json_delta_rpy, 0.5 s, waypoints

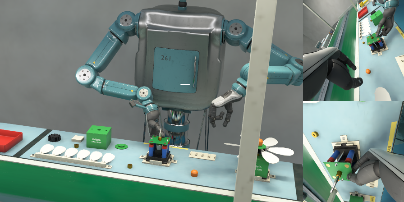R 337 2 88, 75 66 -9, -13 2 -99, 0, tips 16 40 124, 17 52 125, 7 45 62. L 407 232 203, 1 0 -100, -47 88 0, 16, tips 15 -25 124, 16 -68 125, 7 -44 74. Base. Camera 2046 339 810, -93 -21 -31, -24 97 5

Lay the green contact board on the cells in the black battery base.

{"right": {"position": {"x": 0.1, "y": -0.6, "z": -7.8}, "thumb": {"thumb_x": 3.0, "thumb_y": 8.0, "thumb_z": -3.0}, "index": {"index_x": 1.2, "index_y": -9.1, "index_z": -3.5}, "middle": {"middle_x": 0.0, "middle_y": 0.0, "middle_z": -0.1}}, "left": {"position": {"x": 0.0, "y": -0.1, "z": 0.0}, "thumb": {"thumb_x": -0.1, "thumb_y": -0.1, "thumb_z": 0.0}, "index": {"index_x": 0.0, "index_y": 0.2, "index_z": 0.0}, "middle": {"middle_x": 0.0, "middle_y": -0.1, "middle_z": 0.1}}}
